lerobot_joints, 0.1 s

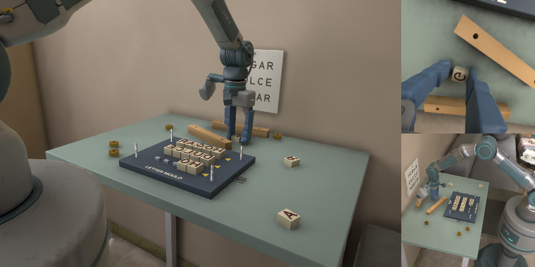R joints 50 54 77 0 48 1, 453 -510 14, 0 0 -100, 78 62 0, 37. Torso joints 151. Base. Camera -348 -220 311, 92 -22 -32, -22 -97 2
{"j1.pos": 50.3, "j2.pos": 54.1, "j3.pos": 77.2, "j4.pos": -0.1, "j5.pos": 48.4, "j6.pos": 1.5, "grip.pos": 42, "t1.pos": 150.7, "forward.pos": 0.0, "left.pos": 0.0, "turn_left.pos": 0.0}

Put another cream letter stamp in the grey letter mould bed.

{"j1.pos": 50.5, "j2.pos": 54.2, "j3.pos": 77.1, "j4.pos": 0.5, "j5.pos": 48.5, "j6.pos": 0.8, "grip.pos": 18, "t1.pos": 150.7, "forward.pos": 0.0, "left.pos": -0.1, "turn_left.pos": 0.0}
